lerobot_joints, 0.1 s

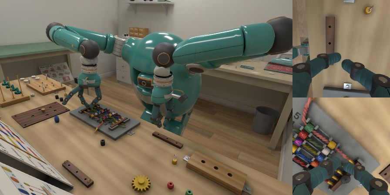R joints 125 58 -82 120 97 -86 133, 434 -88 68, 7 -5 -100, 71 -70 9, 46, tips 0 -9 145, 12 98 132, -12 10 148. L joints 150 90 -115 131 -69 77 62, 381 243 94, -7 0 -100, 100 0 -7, 48, tips 0 9 145, 12 -9 146, -12 -103 128. Torso joints 357. Base. Camera 851 517 434, -73 -54 -42, -60 80 4
{"right_j1.pos": 124.6, "right_j2.pos": 58.2, "right_j3.pos": -82.2, "right_j4.pos": 119.7, "right_j5.pos": 96.8, "right_j6.pos": -85.8, "right_j7.pos": 133.3, "right_grip.pos": 37, "right_thumb_x.pos": 0.0, "right_thumb_y.pos": -9.3, "right_thumb_z.pos": 145.4, "right_index_x.pos": 11.5, "right_index_y.pos": 97.6, "right_index_z.pos": 132.3, "right_middle_x.pos": -11.5, "right_middle_y.pos": 10.3, "right_middle_z.pos": 148.1, "left_j1.pos": 150.4, "left_j2.pos": 90.1, "left_j3.pos": -115.1, "left_j4.pos": 130.8, "left_j5.pos": -68.6, "left_j6.pos": 76.8, "left_j7.pos": 61.9, "left_grip.pos": 38, "left_thumb_x.pos": 0.0, "left_thumb_y.pos": 9.2, "left_thumb_z.pos": 145.2, "left_index_x.pos": 11.5, "left_index_y.pos": -8.5, "left_index_z.pos": 146.3, "left_middle_x.pos": -11.5, "left_middle_y.pos": -103.4, "left_middle_z.pos": 128.0, "t1.pos": 357.0, "forward.pos": 0.0, "left.pos": 0.0, "turn_left.pos": 0.0}

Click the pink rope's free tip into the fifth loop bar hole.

{"right_j1.pos": 124.8, "right_j2.pos": 51.6, "right_j3.pos": -82.0, "right_j4.pos": 114.5, "right_j5.pos": 95.5, "right_j6.pos": -86.3, "right_j7.pos": 127.4, "right_grip.pos": 38, "right_thumb_x.pos": 0.0, "right_thumb_y.pos": -9.2, "right_thumb_z.pos": 145.4, "right_index_x.pos": 11.5, "right_index_y.pos": 103.6, "right_index_z.pos": 128.4, "right_middle_x.pos": -11.5, "right_middle_y.pos": 8.9, "right_middle_z.pos": 147.4, "left_j1.pos": 150.4, "left_j2.pos": 90.1, "left_j3.pos": -115.1, "left_j4.pos": 130.8, "left_j5.pos": -68.5, "left_j6.pos": 76.8, "left_j7.pos": 62.0, "left_grip.pos": 38, "left_thumb_x.pos": 0.0, "left_thumb_y.pos": 9.1, "left_thumb_z.pos": 145.2, "left_index_x.pos": 11.5, "left_index_y.pos": -8.4, "left_index_z.pos": 146.3, "left_middle_x.pos": -11.5, "left_middle_y.pos": -103.5, "left_middle_z.pos": 127.9, "t1.pos": 357.0, "forward.pos": 0.0, "left.pos": 0.0, "turn_left.pos": 0.0}
